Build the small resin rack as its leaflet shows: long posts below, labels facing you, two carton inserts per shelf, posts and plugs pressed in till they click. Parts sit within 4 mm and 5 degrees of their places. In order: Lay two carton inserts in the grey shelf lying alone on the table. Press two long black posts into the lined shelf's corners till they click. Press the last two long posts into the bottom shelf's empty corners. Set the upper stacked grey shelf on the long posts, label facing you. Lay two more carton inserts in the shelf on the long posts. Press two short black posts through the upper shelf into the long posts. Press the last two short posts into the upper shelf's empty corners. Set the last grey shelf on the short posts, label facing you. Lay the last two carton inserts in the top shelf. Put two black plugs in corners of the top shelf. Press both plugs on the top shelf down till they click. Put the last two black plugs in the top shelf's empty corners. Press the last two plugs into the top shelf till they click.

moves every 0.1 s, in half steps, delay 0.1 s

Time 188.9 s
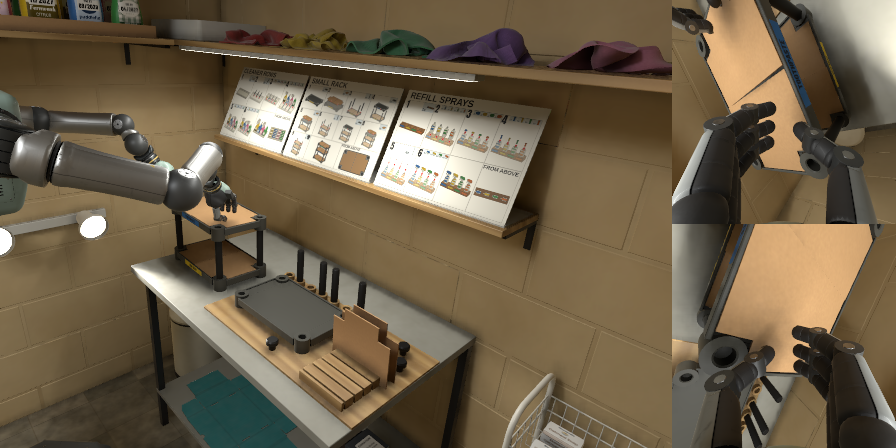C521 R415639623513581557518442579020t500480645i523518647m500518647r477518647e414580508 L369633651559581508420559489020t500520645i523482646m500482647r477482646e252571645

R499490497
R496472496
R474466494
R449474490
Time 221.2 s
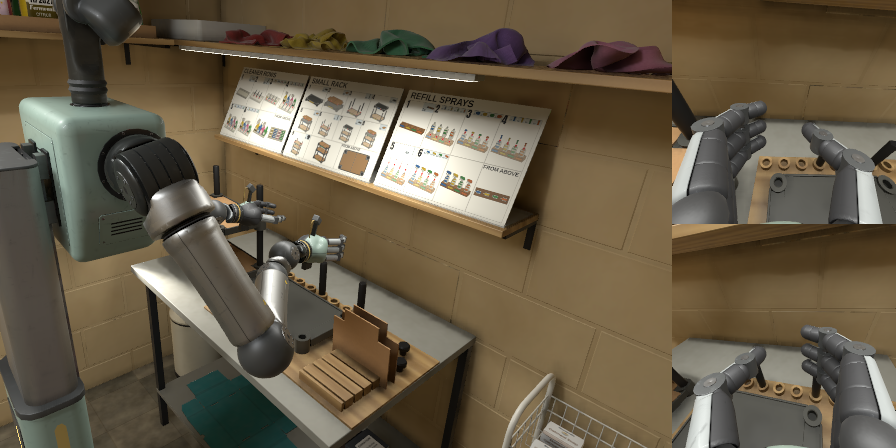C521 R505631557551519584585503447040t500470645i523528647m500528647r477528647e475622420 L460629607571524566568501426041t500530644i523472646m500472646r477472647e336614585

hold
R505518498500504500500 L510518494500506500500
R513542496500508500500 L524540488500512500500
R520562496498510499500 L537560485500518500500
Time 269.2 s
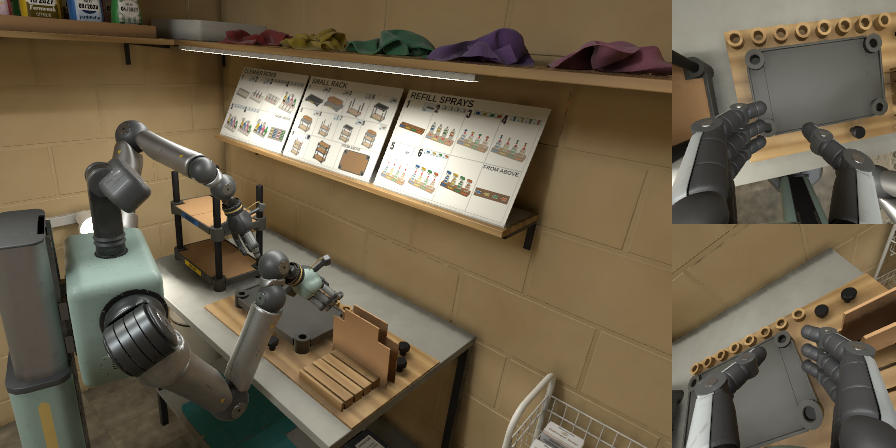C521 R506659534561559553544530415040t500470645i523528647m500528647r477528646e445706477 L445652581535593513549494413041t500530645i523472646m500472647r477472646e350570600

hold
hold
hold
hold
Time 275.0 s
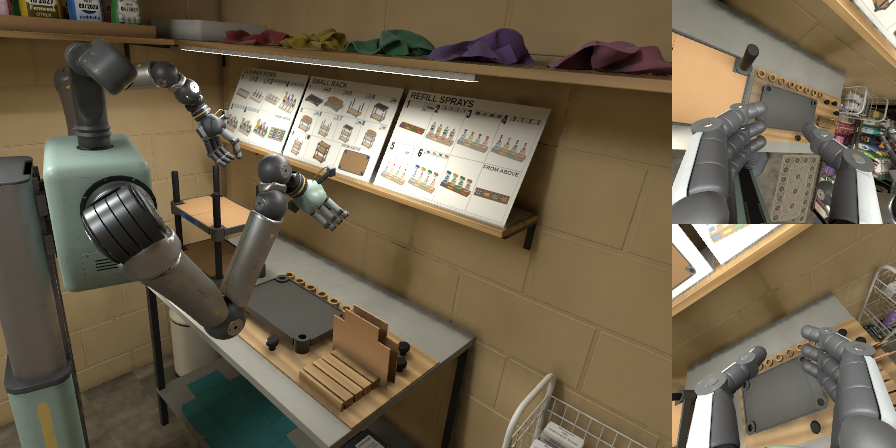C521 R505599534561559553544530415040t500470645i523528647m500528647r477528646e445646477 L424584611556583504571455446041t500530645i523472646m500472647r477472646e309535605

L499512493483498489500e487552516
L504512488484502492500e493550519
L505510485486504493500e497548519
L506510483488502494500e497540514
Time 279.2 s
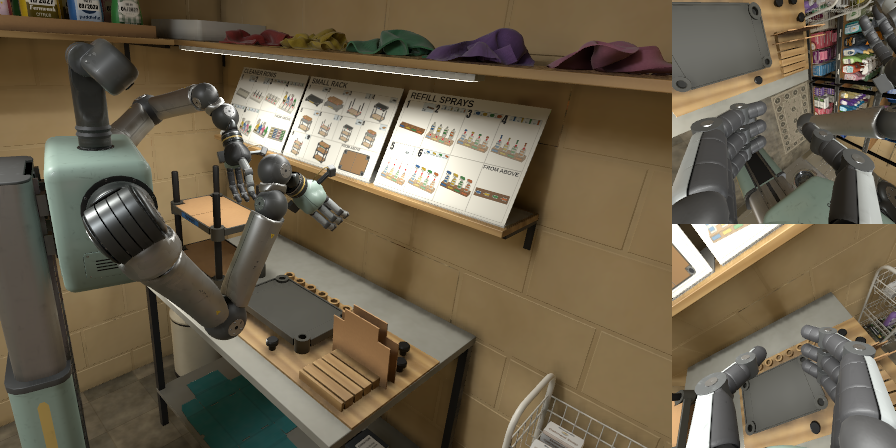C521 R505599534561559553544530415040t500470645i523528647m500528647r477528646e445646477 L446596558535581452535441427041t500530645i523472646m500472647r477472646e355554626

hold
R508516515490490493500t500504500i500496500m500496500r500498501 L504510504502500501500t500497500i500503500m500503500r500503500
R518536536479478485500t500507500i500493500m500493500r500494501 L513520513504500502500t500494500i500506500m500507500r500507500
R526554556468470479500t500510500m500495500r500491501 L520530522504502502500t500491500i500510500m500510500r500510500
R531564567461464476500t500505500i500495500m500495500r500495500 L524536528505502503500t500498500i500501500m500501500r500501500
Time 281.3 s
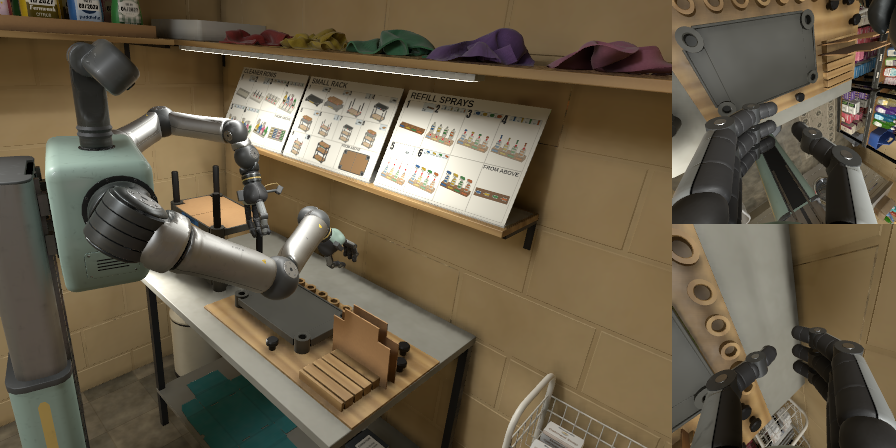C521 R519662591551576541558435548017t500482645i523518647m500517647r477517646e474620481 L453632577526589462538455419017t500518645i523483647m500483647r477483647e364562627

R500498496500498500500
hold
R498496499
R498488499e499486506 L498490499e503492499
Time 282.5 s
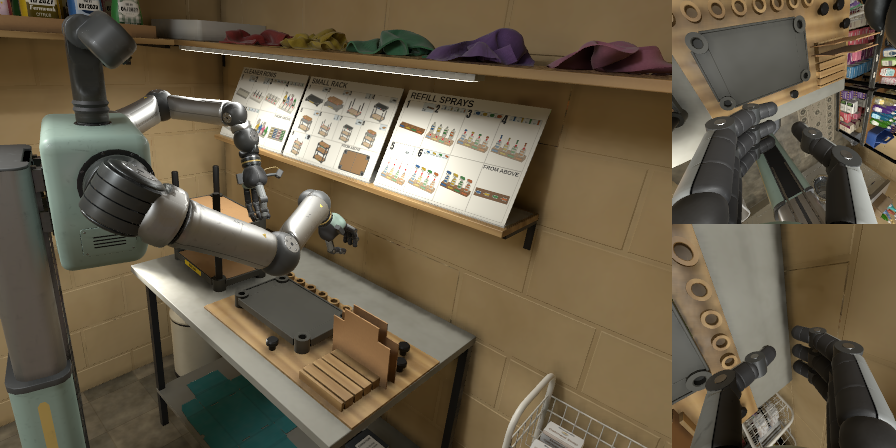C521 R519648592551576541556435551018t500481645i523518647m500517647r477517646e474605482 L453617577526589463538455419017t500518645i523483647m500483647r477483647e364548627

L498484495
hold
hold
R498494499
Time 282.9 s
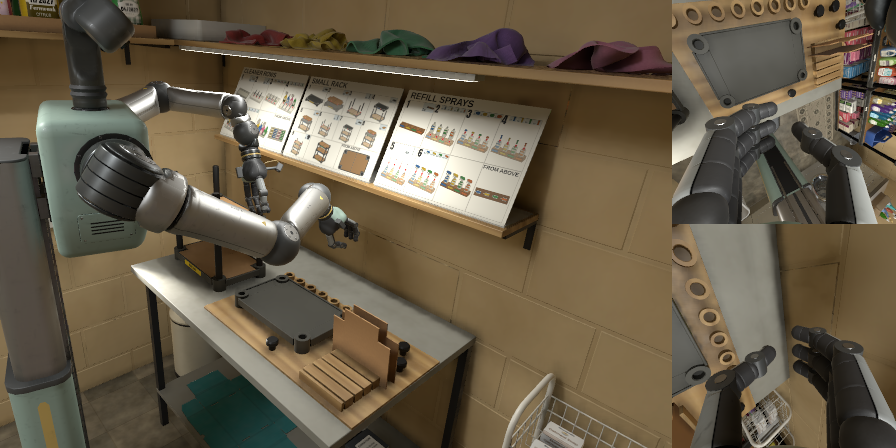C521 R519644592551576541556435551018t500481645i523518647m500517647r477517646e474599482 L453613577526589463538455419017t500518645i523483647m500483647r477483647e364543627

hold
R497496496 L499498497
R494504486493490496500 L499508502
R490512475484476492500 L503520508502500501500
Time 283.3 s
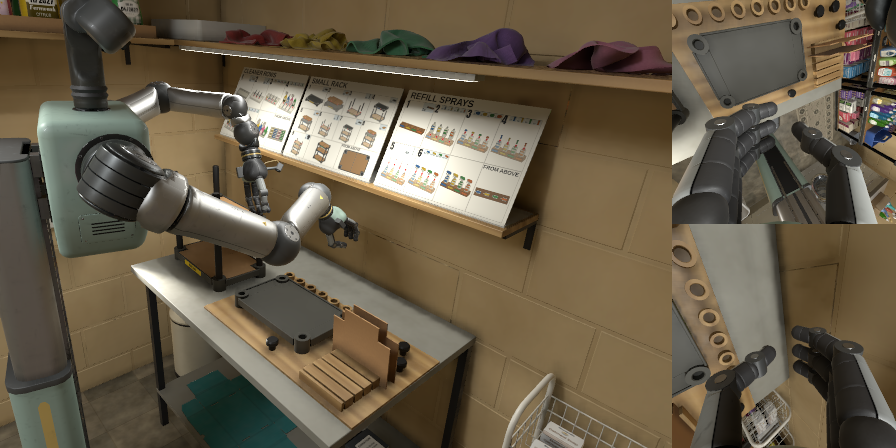C521 R519644592551576541556435551018t500481645i523518647m500517647r477517646e474599482 L453613577526589463538455419017t500518645i523483647m500483647r477483647e364543627

R486518466476462486500 L504532515503500504500
R482524460471454483500 L504540518504500504500
R480526459468452484500 L506542519
R480524459468450484500 L505544521504500502500
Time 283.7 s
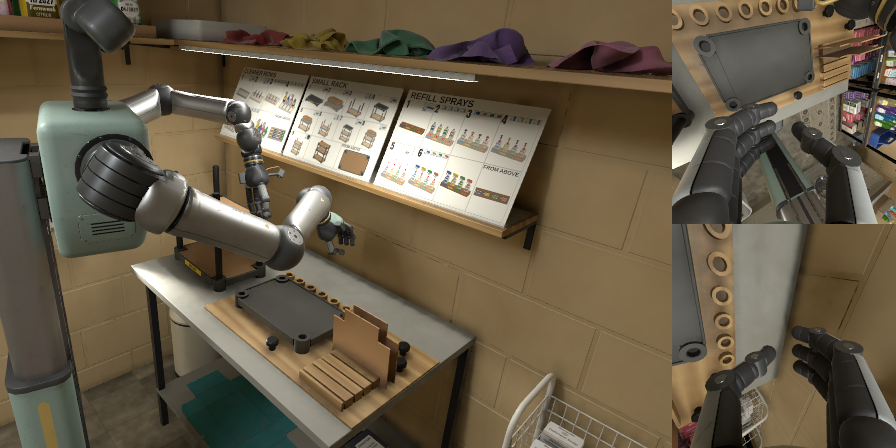C521 R516648586548578541533441574018t500481645i523518647m500517647r477517646e477600477 L454620581524590464539458418017t500518645i523483647m500483647r477483647e366545627

R481524457469450482500e522484480 L503542521505502503500
R480526456469450482500e522480482 L503544521505502503500
R480526456468450484500 L505544521505500503500
R481524457466450483500 L505544521505500503500
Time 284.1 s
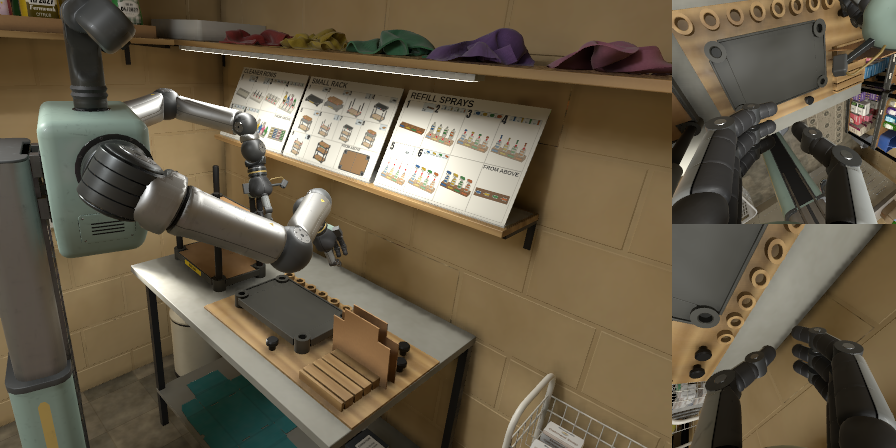C521 R512655577543581539494460591018t500481645i523518647m500517647r477517646e481597471 L455630586522592467539461417017t500518645i523483647m500483647r477483647e369548627

R480524459466452483500 L506542519504500502500
R480524459468450484500 L505542521504500502500
R480524459470450485500 L504542522505500503500
R479524458471450483500 L505540521504500504500
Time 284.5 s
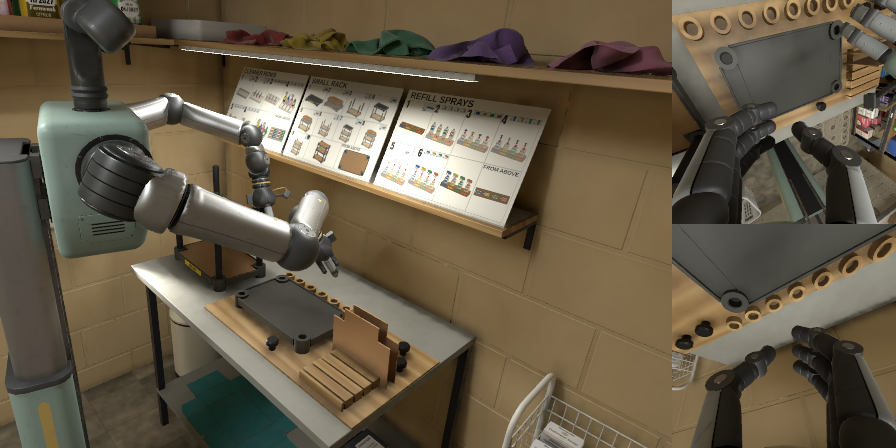C521 R507661568540585534455487588018t500481645i523518647m500517647r477517646e485594468 L457640591520593469540464416017t500518645i523483647m500483647r477483647e372552627

R479522458471450483500 L504538518504500504500e528510494
R481522457470450485500 L504538518505500503500e525510495
R481522457471448486500 L505538521505500503500e526510493
R480520459471446487500e513482488 L504538522
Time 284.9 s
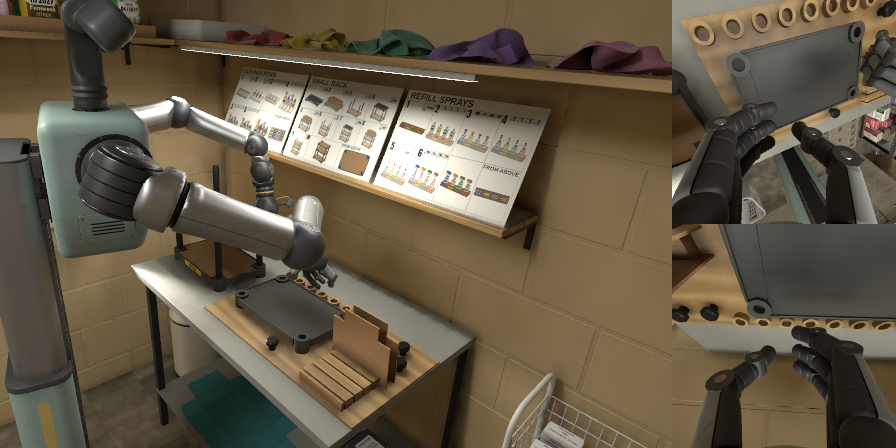C521 R503666559539587529424512564018t500481645i523518647m500517647r477517646e487591464 L458650597517595472541467415017t500518645i523483647m500483647r477483647e377554625

R481518457472448488500e511478488 L507532521504500502500
R480512459474446489500 L506532519505500503500
R480518456473446491500 L504534518505500503500
R481514457475444492500 L505532521505500503500
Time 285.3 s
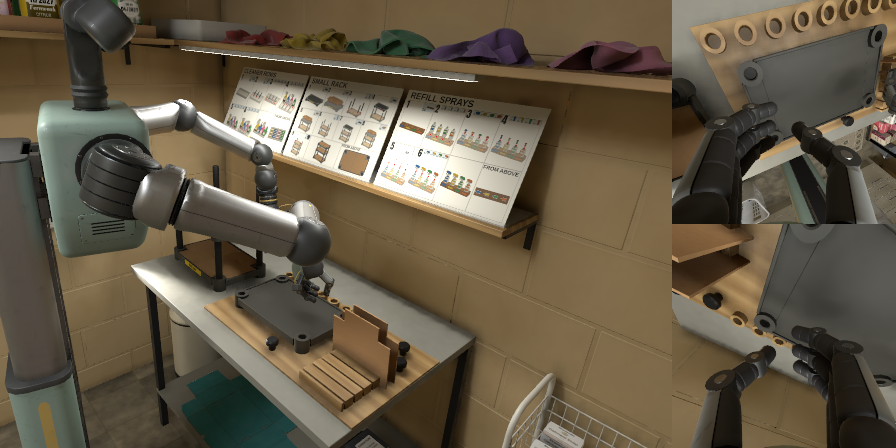C521 R499671550536590526408530524018t500481645i523518647m500517647r477517646e490588460 L460658602514596474541471414017t500518645i523483647m500483647r477483647e382556624

R481514457475444492500 L507530521505500503500
R480514459475446492500 L506530519505500503500
R480512459475446492500 L504530520505500503500
R481514457473444491500 L505530521505500503500
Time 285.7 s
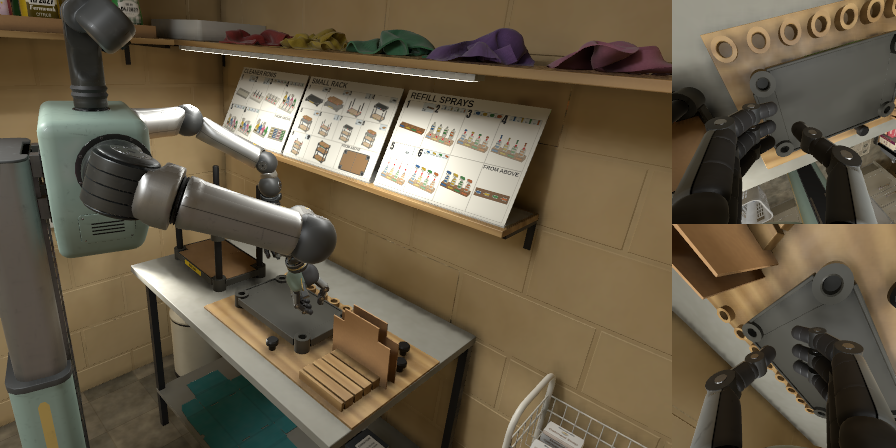C521 R494674541531592523410536477018t500481645i523518647m500517647r477517646e492584457 L461666607512597477541474413017t500518645i523483647m500483647r477483647e387560622

R480514459475444492500 L506528519504500502500
R479514458475444492500 L505530521504500502500
R480514459476446490500 L505530521505500503500
R481514457474446489500e504482509 L505530521505500503500
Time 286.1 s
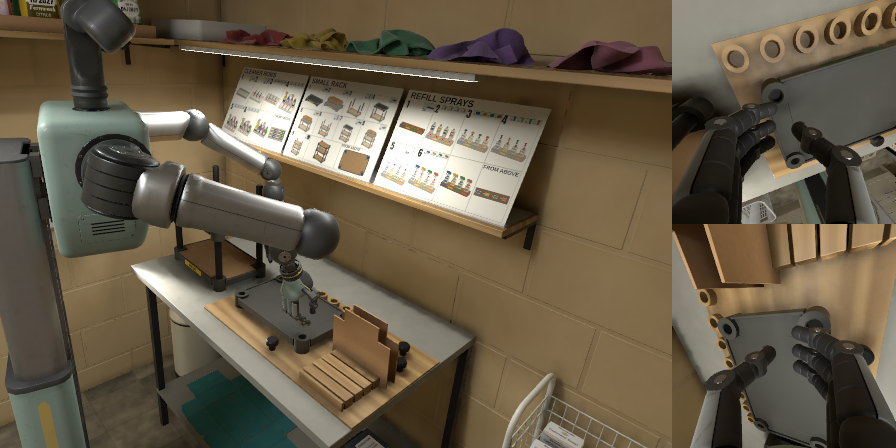C521 R490678532528594517431533435018t500481645i523518647m500517647r477517646e494581455 L463673612510597480542478412017t500518645i523483647m500483647r477483647e391563620

R480514459475448492500 L506528519505500503500
R482512464477450493500 L504526518505500503500
R488508476485468495500 L502516510
hold
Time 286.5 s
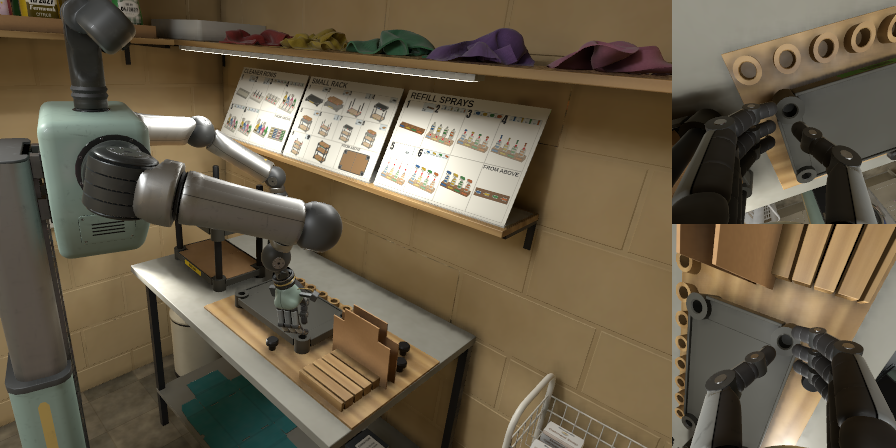C521 R486681523529595512466522409018t500481645i523518647m500517647r477517646e495578456 L464680617508598483542482411017t500518645i523483647m500483647r477483647e397567617

L499498497500500500500
hold
hold
R502520496 L499520497
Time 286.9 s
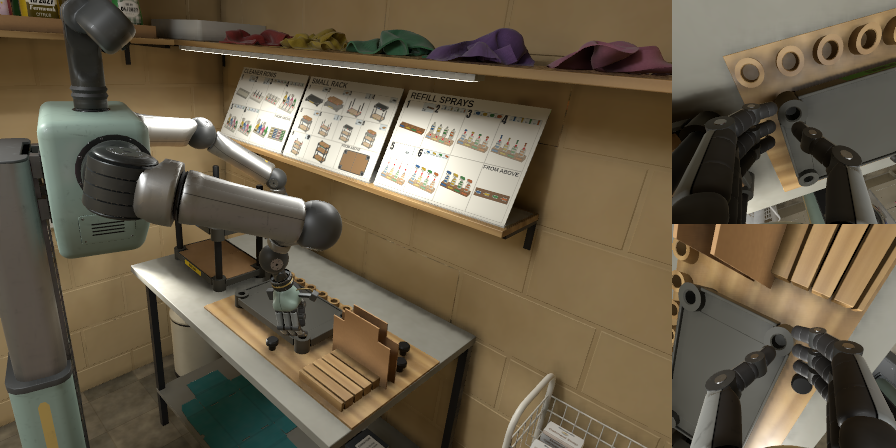C521 R485682522529595511470520407018t500481645i523518647m500517647r477517646e495578457 L465681617507598483543482411017t500518645i523483647m500483647r477483647e397568616

R503540495 L502540496
R502542496501500503500 L500542496
R501530498 L501528498
R499522497 L499522497
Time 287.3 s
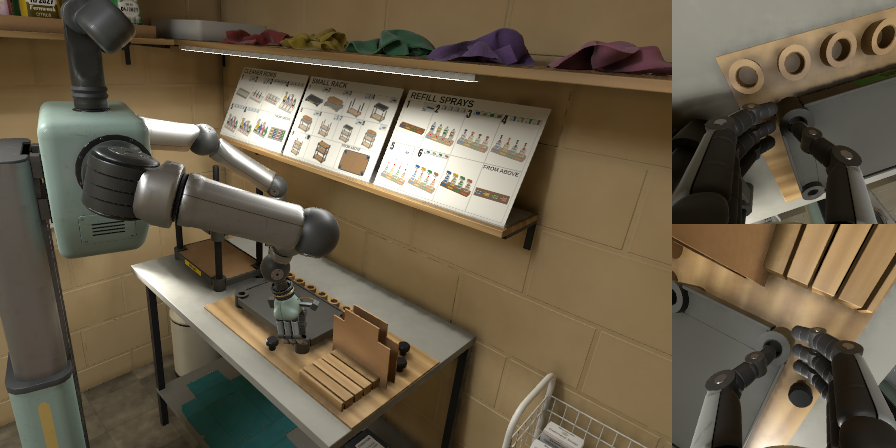C521 R486689522528595511470519407018t500481645i523518647m500517647r477517646e494581457 L465689617507598483543482411017t500518645i523483647m500483647r477483647e400572614

R497520496 L497518496
R499510497 L496510498
L498502499
Lt500501500
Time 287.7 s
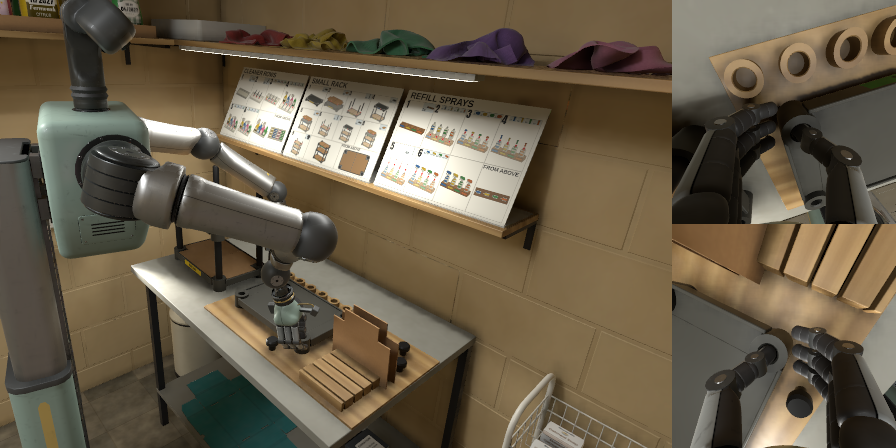C521 R486693522528595511470520407018t500481645i523518647m500517647r477517646e493584457 L465692617507598483543482411018t500518645i523483647m500483647r477483647e401575612

hold
Rt500501500i500498500m500498500r500499500 Lt500498500i500502500m500502500r500502500
Rt500505500i500494500m500494500r500496500 Lt500495500i500505500m500506500r500505500
hold
Rt500505500i500494500m500494500r500496500 Lt500501500i500505500m500506500r500506500
Rt500499500i500494500m500497500r500495500 L498498499502500501500t500501500i500505500m500506500r500506500
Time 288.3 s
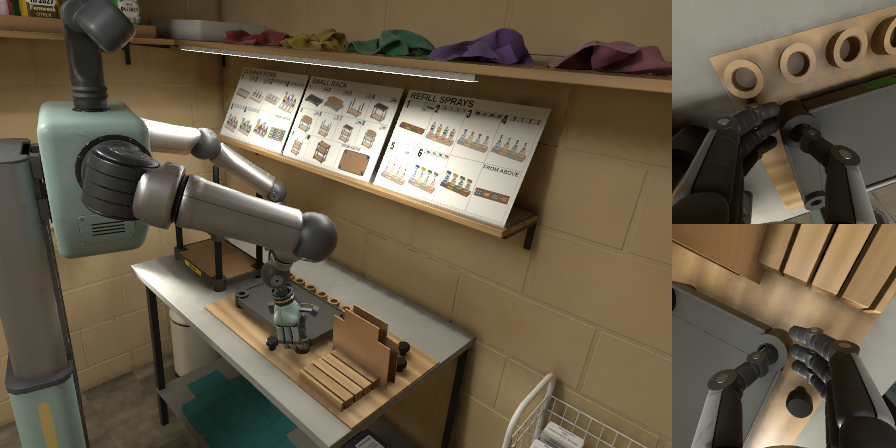C521 R486693522528595511470520407012t500484645i523514647m500513647r477515646e493584456 L465692617507598483543482411012t500517645i523487647m500487647r477486647e401575612

Rt500499500i500494500m500499499 Li500505500m500501500r500506500
Ri500494500r500495500 Li500505500r500506500
Ri500495500r500495500 Li500505500
Rr500495500 Lt500488496i500505498m500509497r500505498
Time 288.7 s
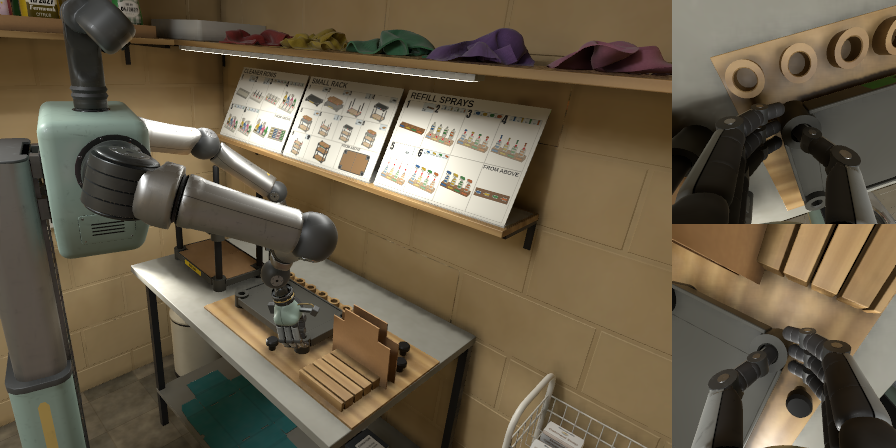C521 R486693522528595511470520407012t500483645i523507647m500513647r477510646e493584456 L465692617507598484543483411012t500518645i523492647m500489647r477493647e401575612

Rt500501500r500498500 Lt500477489i500509495m500514494r500510494
Rt500512495i500494497m500493498r500496498 Lt500470483i500512493m500518492r500514492
Rt500522489i500489494m500488495r500491495 Lt500472484m500518492r500514492
R498496499t500529484i500486492m500484493r500487493 L496494498m500519491r500515492
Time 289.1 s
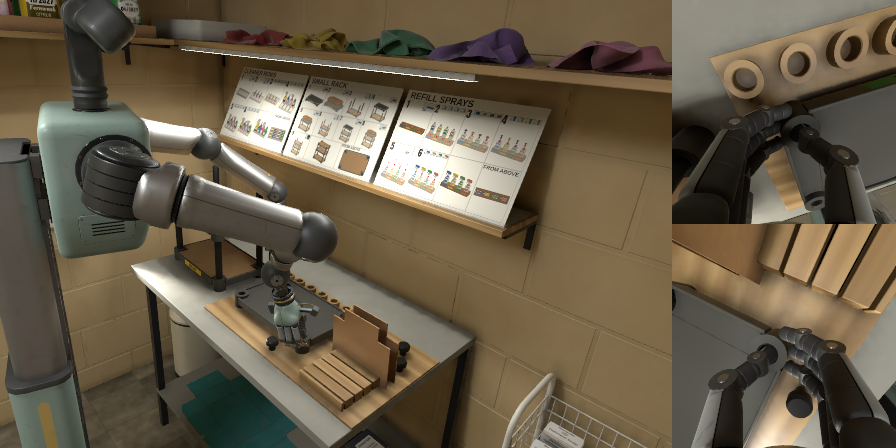C521 R486693522528595511470520407010t500484645i523503647m500512647r477506646e493584456 L465692617507598484542483411007t500514644i523501643m500490647r477494646e401575612

R502478501500498500500m500483492 L495476497500496500500i500503499m500520491r500516492
R509454505501494498500i500491495m500482492 L488454494500492500500
R525440513501482498500r500488494 L467440490498480499500
R539434520500470500500i500491496 L445434484498470499500
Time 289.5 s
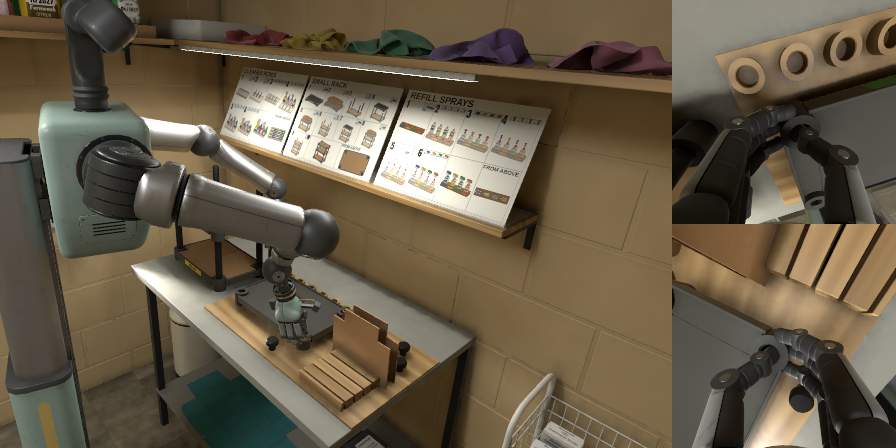C521 R487688523528595511472519406007t500487644i523499644m500512646r477504645e494581456 L464688617507599485544483412006t500514644i523503642m500490647r477494646e398572615

R546432530502464501500 L437434479498464499500
R546436532502464501500 L437438475498462499500
R544446533500464500500 L439448469498462499500
R541456534501464498500 L442456464498462499500
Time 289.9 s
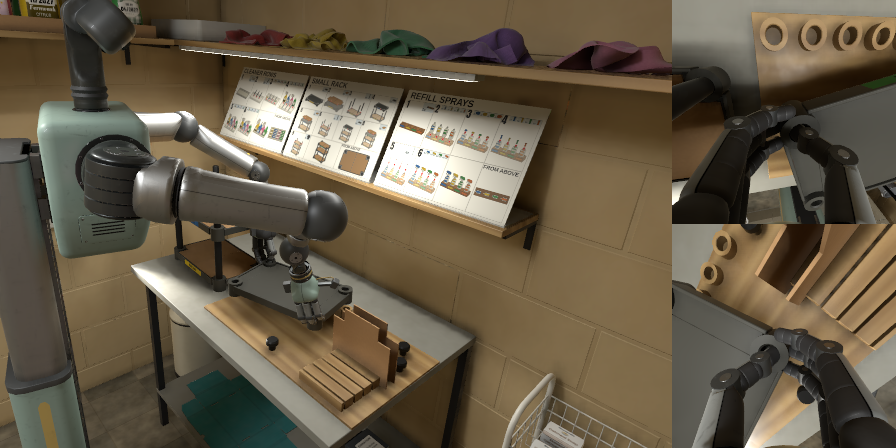C521 R497675529524595518496519402007t500488644i523499644m500512646r477504645e497570453 L451674614511599487565483425006t500514644i523503642m500490647r477494646e379564625

R537466537503464499500 L443464458497462501500
R533472537502464501500e500474513 L443472453497462501500
R528480537502464501500 L444482447498462499500
R524488537502464501500 L447488444498462499500
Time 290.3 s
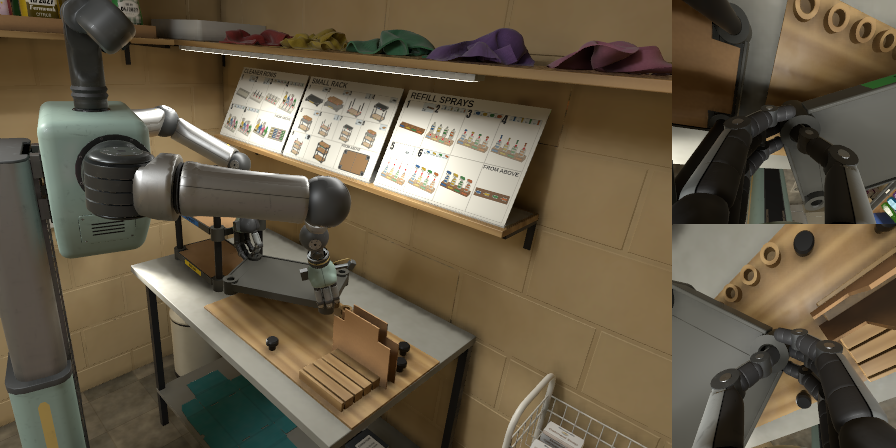C521 R506667537519595524524519405007t500488644i523499644m500512646r477504645e498563454 L438667606514599491583483446006t500514644i523503642m500490647r477494646e364562628

R520496539502464501500 L449496441498462499500
R518502540503464499500 L452504435498462499500
R511512541501464498500 L452514431498462499500
R506520541500464500500 L456520428498462499500
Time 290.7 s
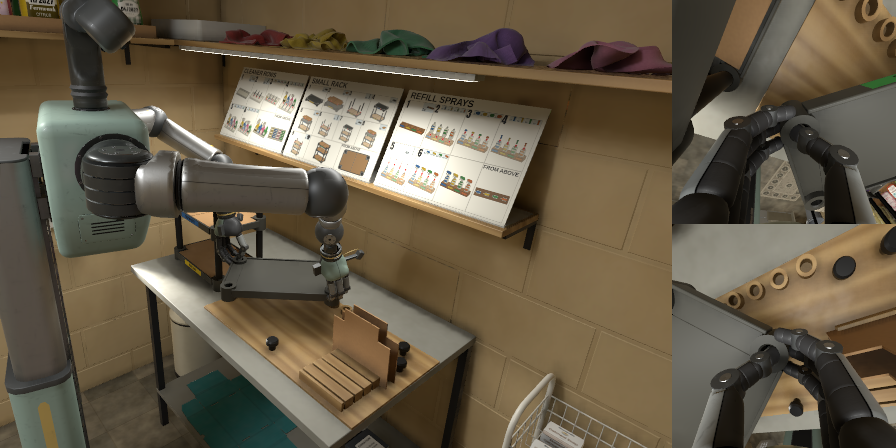C521 R511667546511595528549520415007t500488644i523499644m500512646r477504645e496562460 L427666594517598495594483471006t500514644i523503642m500490647r477494646e356563628

R500528540502464501500 L458528427500462500500
R496536538502464501500 L461536422500462500500t500474486i500504497m500521490e537534494
R491544536502466501500 L465544422499462497500e546538489
R487550534501466498500 L468552421499464497500
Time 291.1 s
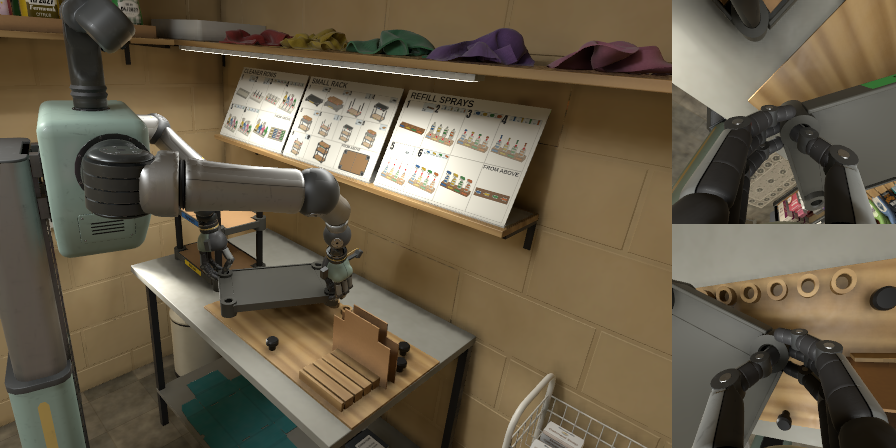C521 R511674556502595530571520432007t500487644i523499644m500512646r477504645e492566471 L418673579517599500598483498006t500514644i523503642m500490647r477494646e359569627

R481556533501466498500 L470556422500464500500
R480552530502470501500t500525486m500481491 L475554429501468498500
R482544522503478499500 L481552444502474496500
R487536513504484496500 L485550459503482495500
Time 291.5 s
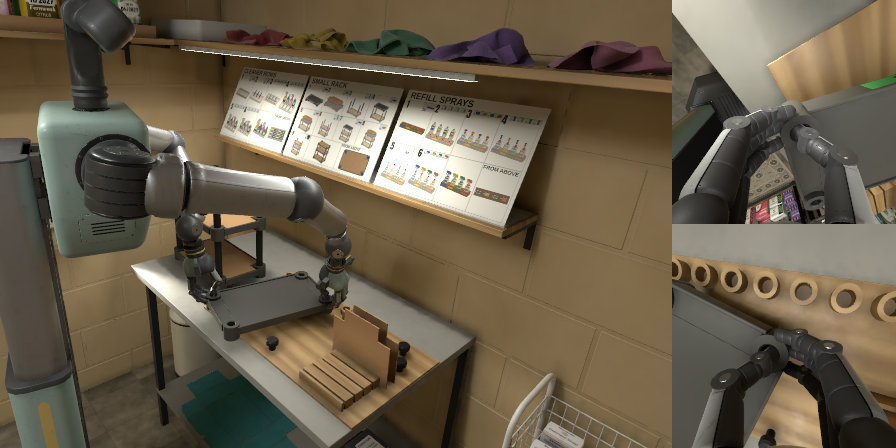C521 R508686564495595530586520452007t500487644i523499644m500512646r477504645e484575484 L412685563518598504596482523006t500514644i523503641m500490647r477494646e371582623

R494526504 L492538476502490496500
R499516497 L495522493i500503499
R500508496 L496510498
L497500501
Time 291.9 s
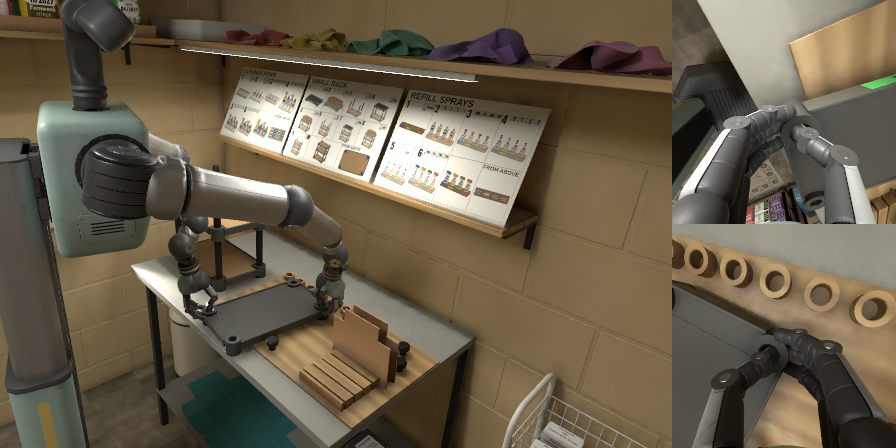C521 R506693567494595531589519459007t500487644i523498644m500512646r477504645e480580487 L410694557519598507593480531006t500514644i523503641m500490647r477495646e374591619

R502500496500500500500
hold
L497500501
Rt500520490i500494497m500486494r500492496 L497502501t500480490i500502499m500516493r500511495
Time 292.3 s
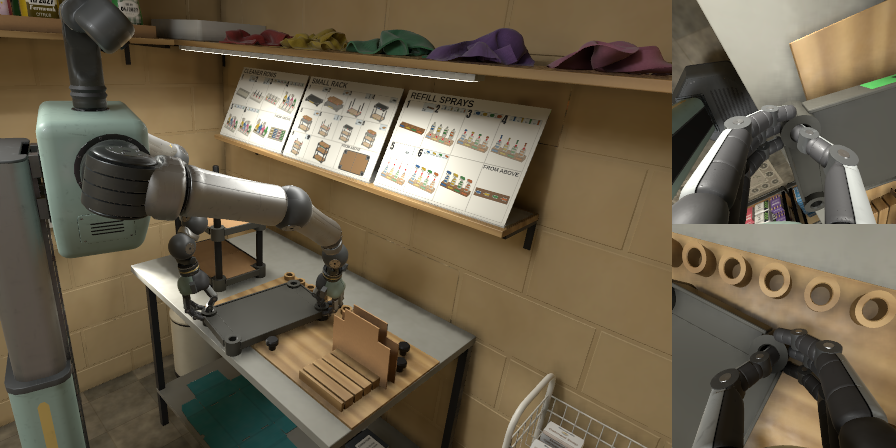C521 R506693567494595531590519460007t500487644i523498644m500511646r477504645e479581488 L410694557519598507593480531006t500514644i523504642m500490647r477495646e374590619

Rt500507497i500498499m500495498r500497499 Lt500493497i500501499m500506498r500504498
Rt500499500i500501500m500501500r500501500 Lt500501500i500499500m500499500r500499500
R500500496
Ri500501500m500501500r500501500 Lm500499500r500499500
Rt500500499i500501500m500501500r500502500 Lt500500499i500498501m500499500r500499500
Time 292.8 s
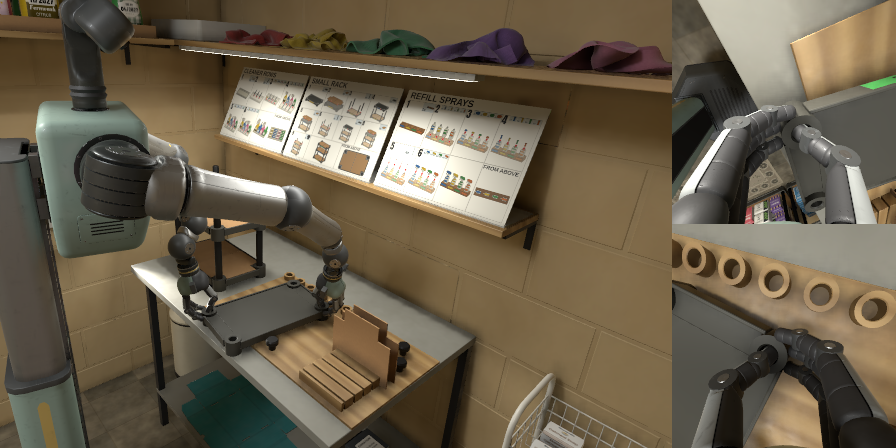C521 R506693567494595531589519460010t500485644i523499644m500513646r477505645e480581488 L410694557519598507593480531010t500517645i523503641m500489647r477493646e374591619

Rt500498500i500504500m500503500r500503500 Lt500502500i500496501m500497500r500497500
Rt500495500i500510501m500505500r500508501 Lt500505500i500488502m500493500r500492500
Rt500494500i500514501r500509501 Lt500506500i500484503r500490500
Rt500494500i500514502m500502500r500508501 Lt500506501i500485504m500496500
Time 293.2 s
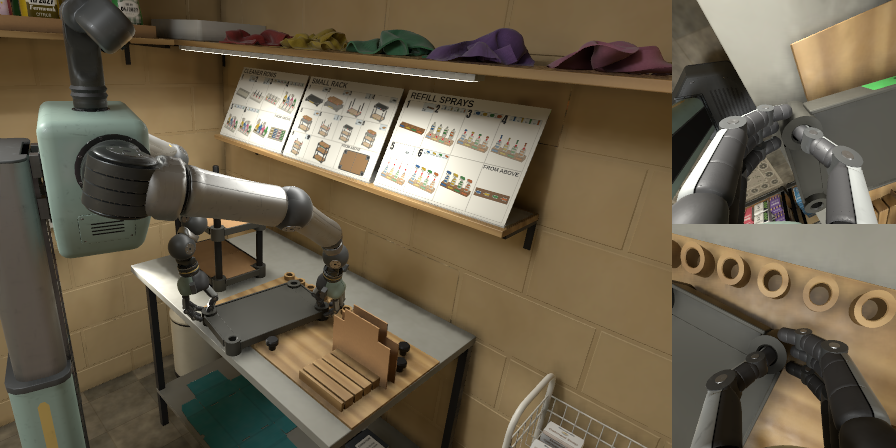C521 R506693567494595531589519459017t500482644i523505645m500516646r477509645e480581488 L410695557519598507593480531017t500519645i523497643m500485647r477489646e374591619

R497494496t500498500r500505501 L501494498m500499500r500496501
R496476498r500503501 L501476498t500504501i500495502
R495456497500502500500t500500501 L506456501500502500500i500497501
R485436490500508500500 L521438511502510501500
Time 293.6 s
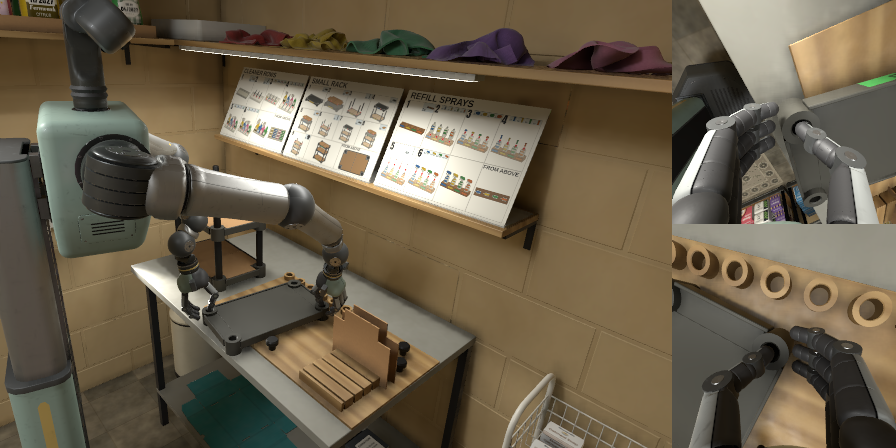C521 R506690567494595532589519459021t500479644i523516646m500517646r477516646e481579487 L410691557519598507593480531023t500523645i523485646m500482647r477483647e374590619

R473426482499514502500t500502500r500501500 L536426522502520501500t500498500e519444516
R465420476499520502500 L546422530502526501500t500496500e512432520
R461422476497522501500t500502500 L548424533501526503500t500495500
R460420477497520501500 L552422535501528503500t500496500
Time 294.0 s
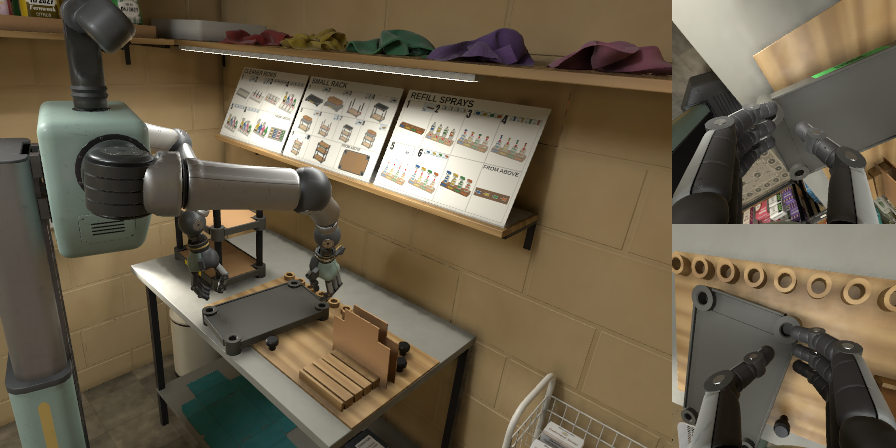C521 R500674563498595531583519448020t500480645i523516646m500517646r477517647e489567478 L419676563520598504597480516022t500522645i523483647m500483647r477483647e376579622

R460422477498520504500 L554422536499528502500
R460422477498522504500 L554424539499528502500
R459426475497522501500 L555428537500530500500
R457426474499524502500 L558428540502532501500
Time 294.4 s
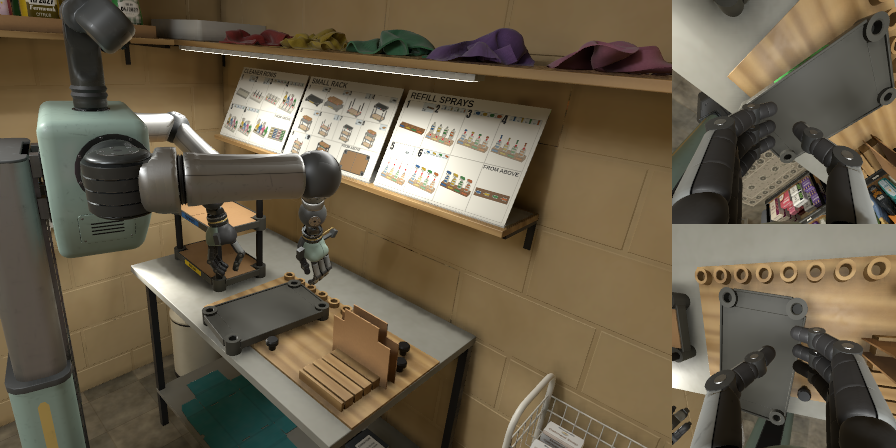C521 R491657559502595530574519435019t500481645i523516646m500517646r477517647e493556471 L430659572519598500598481495019t500519645i523483647m500483647r477483647e374566625

R455430473499526502500 L560430541502532501500
R454434472499526502500 L562434542500532500500e506458501
R451436473499526502500 L565436544501534498500e510462498
R449438472499526502500 L565438544501536498500e518464496
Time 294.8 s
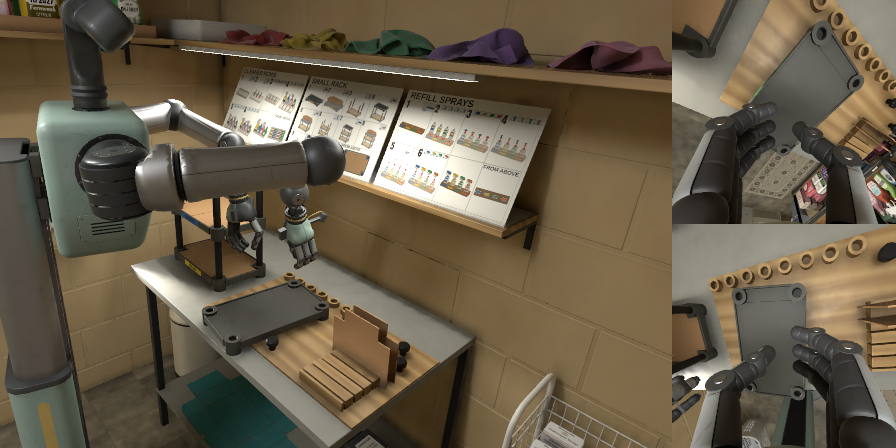C521 R482642553507595529559519422019t500481645i523516646m500517646r477517647e495548466 L444644581518598496594481471019t500519645i523483647m500483647r477483647e374556626

R451442473499526502500 L562442542501534498500
R460450477499524502500 L554450539501528498500
R468464479499518502500 L541462530501522498500
R483480489499510502500 L522478513500512500500
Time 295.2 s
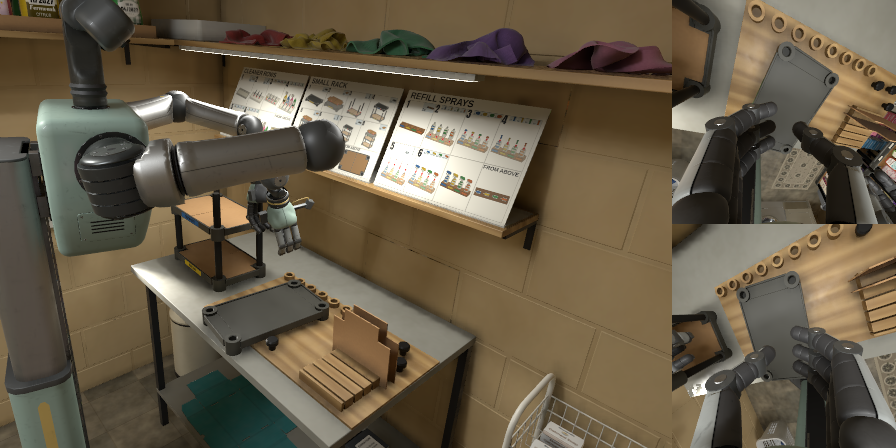C521 R472630549512596527544520412019t500481645i523516646m500517646r477517647e494540466 L457632590518598491584480449019t500519645i523483647m500483647r477483647e378549625

R494494495
hold
R499498497 L497498496501500498500
hold
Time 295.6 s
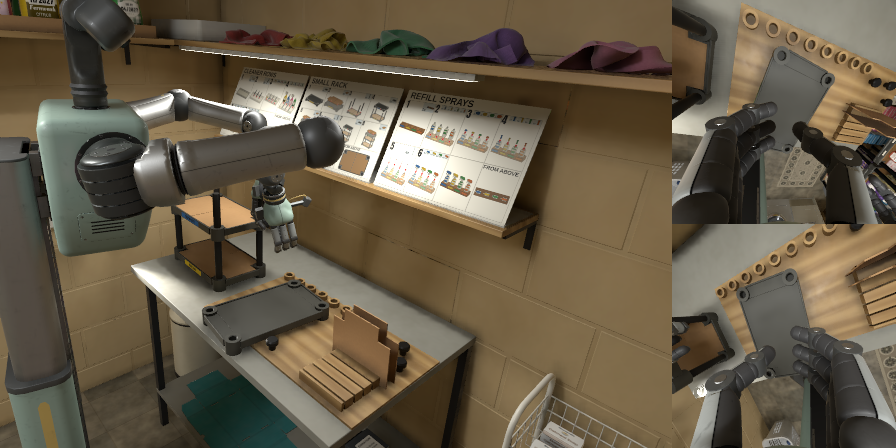C521 R471629548512596526541519411019t500481645i523516646m500517646r477517647e493539466 L459631592518598490582480446019t500519645i523483647m500483647r477483647e379548625

hold
hold
hold
B498502495
B492507482
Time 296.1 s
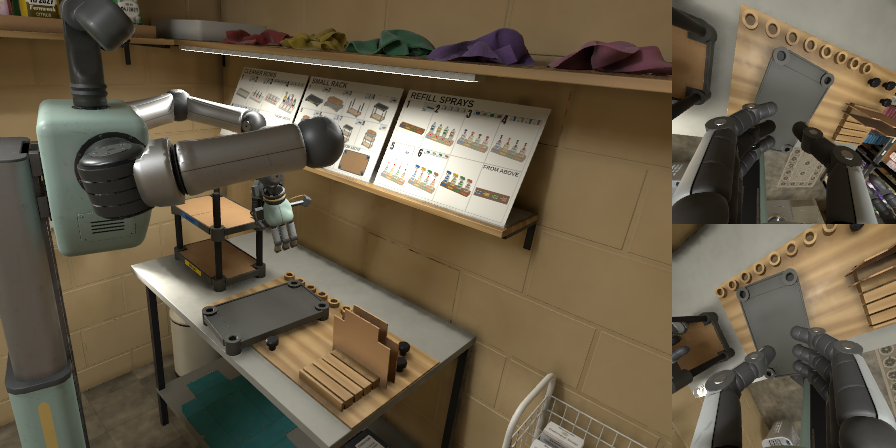C521 R471629548512596526541519411019t500481645i523516646m500517646r477517647e493539466 L458631591518598491582480446019t500519645i523483647m500483647r477483647e379548625

L497498496 B483514465
B476520451
B472524442
B473524441
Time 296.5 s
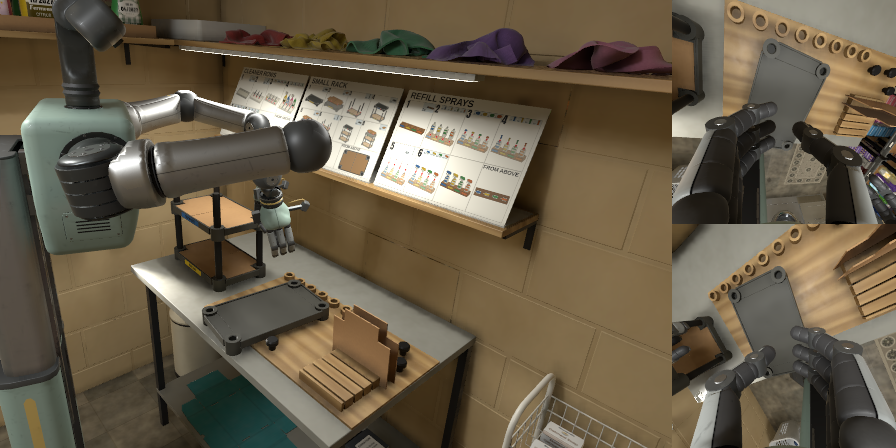C521 R469629539514596525532519407019t500481645i523516646m500517646r477517647e483539456 L461631584517598489576480439019t500519645i523483647m500483647r477483647e384548625

B475522445
B481517458
B489509476
hold
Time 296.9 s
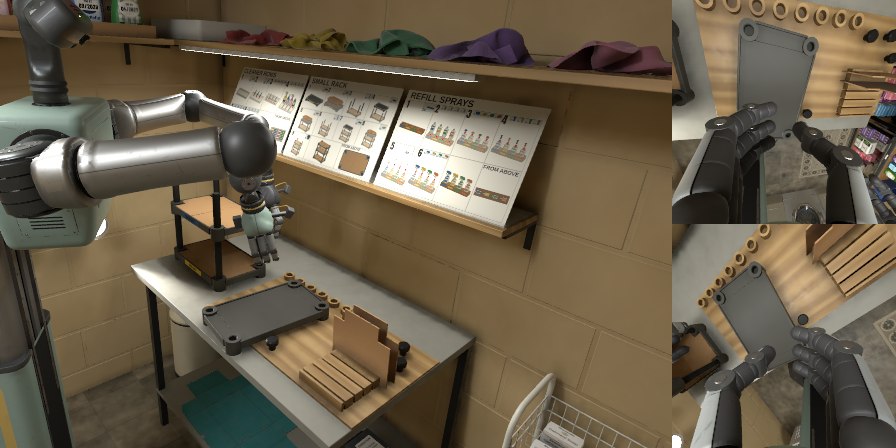C521 R462629526518596523517519403019t500481645i523516646m500517646r477517647e464539441 L461631571515598486566480427019t500519645i523483647m500483647r477483647e393548624

hold
hold
hold
hold
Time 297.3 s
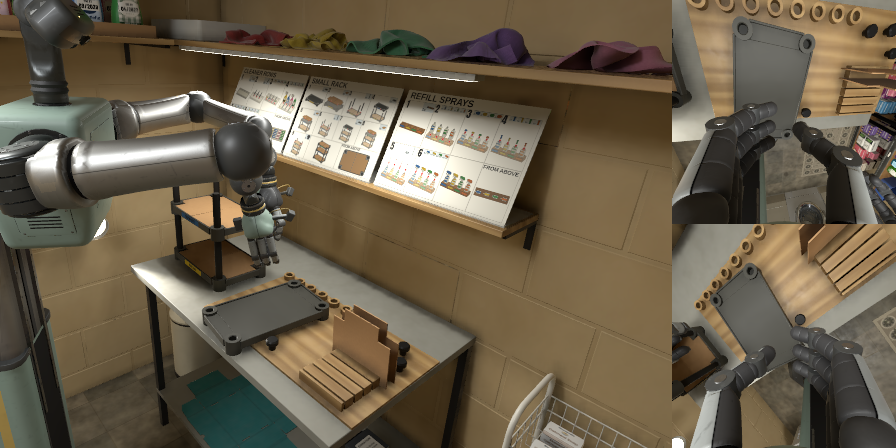C521 R463629524518596522515520403019t500481645i523516646m500517646r477517647e462539440 L463631570515598486565480426019t500519645i523483647m500483647r477483647e394548623

hold
hold
hold
hold
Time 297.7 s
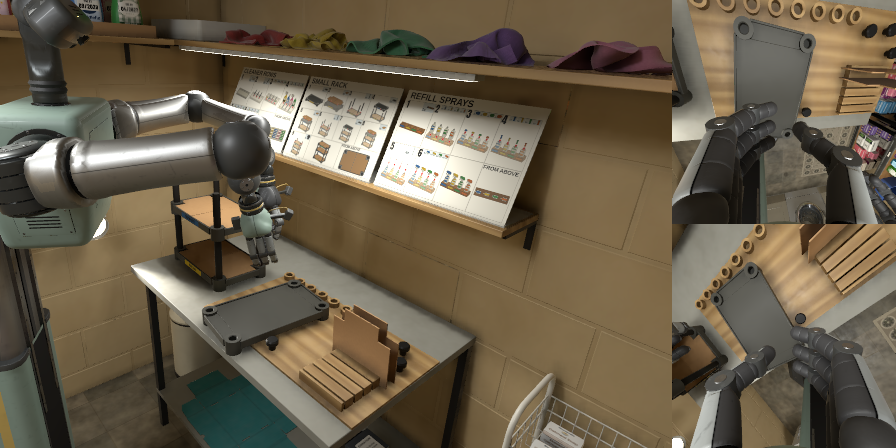C521 R462629525518596522516519403019t500481645i523516646m500517646r477517647e462539440 L462631570515598486565480426019t500519645i523483647m500483647r477483647e394548623

hold
R497500496 L497500496
R496510498e500514500 L496510498e504514497
R496524498e500528500 L496524498e504528497
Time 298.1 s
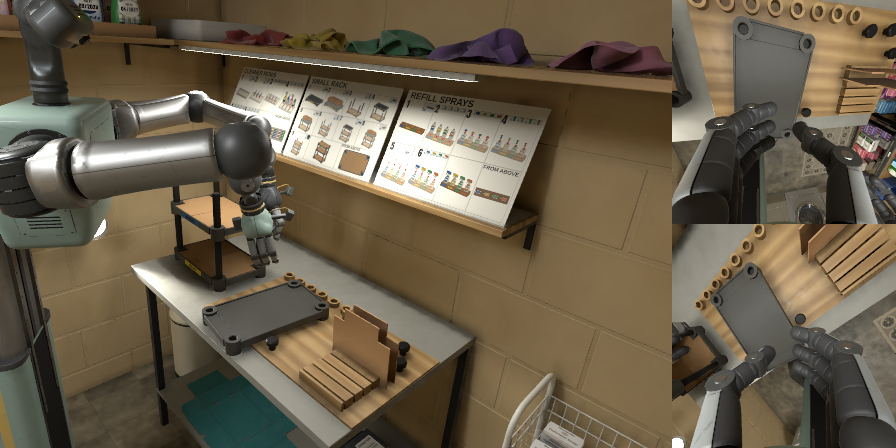C521 R462629525518596522516519403019t500481645i523516646m500517646r477517647e462539440 L462631570515598486565480426019t500519645i523483647m500483647r477483647e394548623

R499538497e500542500 L498538499e504540497
R501546498e502548501 L501546498e504546497
R499552497e502552501 L499550497e505548498
R497544496e502546501 L497542496e504544497
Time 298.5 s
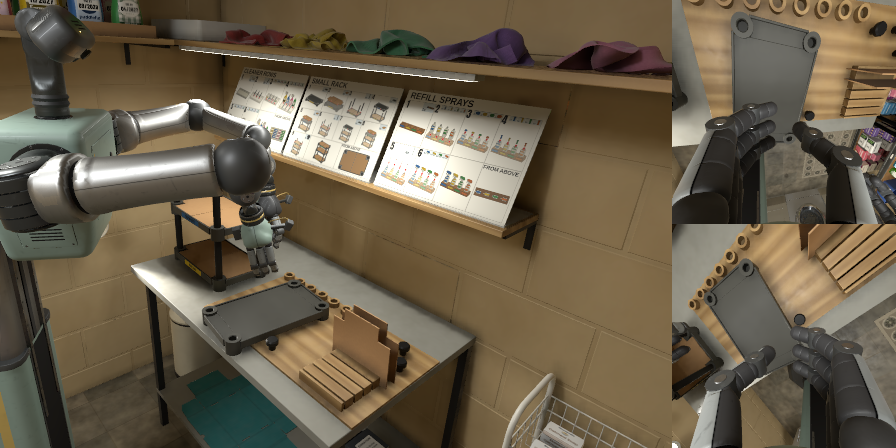C521 R462637525518596522516519403019t500481645i523516646m500517646r477517647e462547440 L462639570515598486565480426019t500519645i523483647m500483647r477483647e394556623

R497536496e500538500 L497534496e504538497
R496536498e500540500 L497536496e504538497
R496540498e500546500 L497542496e504544497
R499542497e500546500 L499540497e504546497
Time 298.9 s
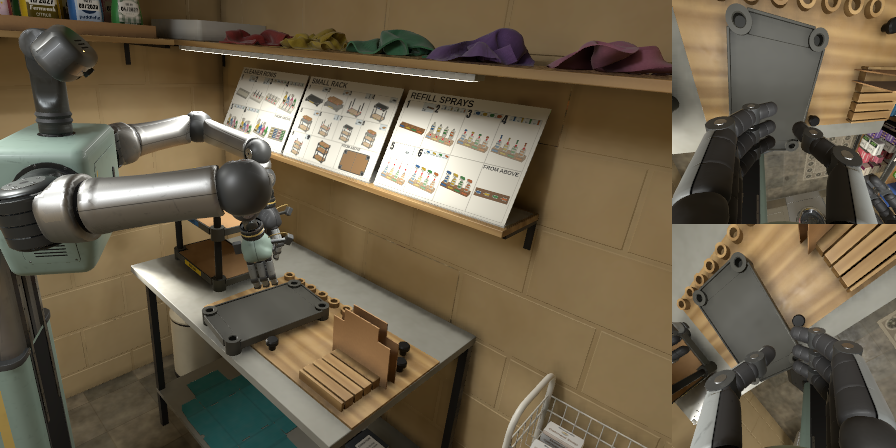C521 R462647525518596522516519403019t500481645i523516646m500517646r477517647e462556440 L462649570515598486565480426019t500519645i523483647m500483647r477483647e394565623

R499542497e500546500 L499540497e504546497
R499542497e500546500 L499542497e504546497
R499536497e500542500 L498536499e503542499
R499526497e498534499 L498526499e503534499
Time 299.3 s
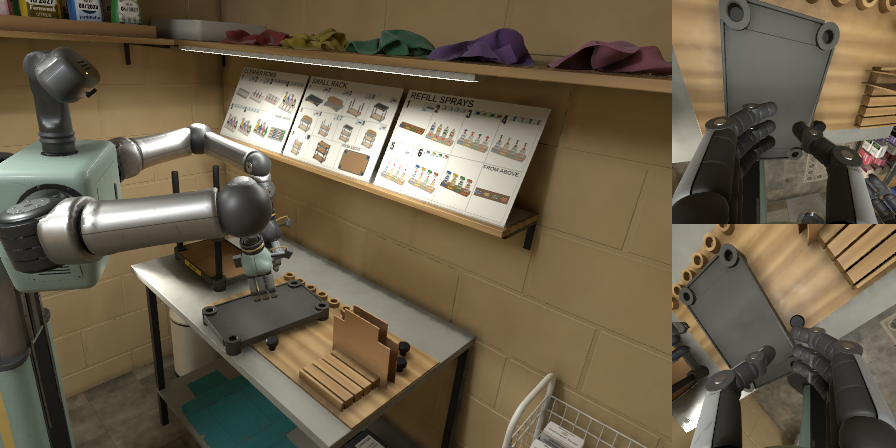C521 R462656525518596522516519403019t500481645i523516646m500517646r477517647e462566440 L462658570515598486565480426019t500519645i523483647m500483647r477483647e394575623

L497510496e504518497
R497502496
hold
hold
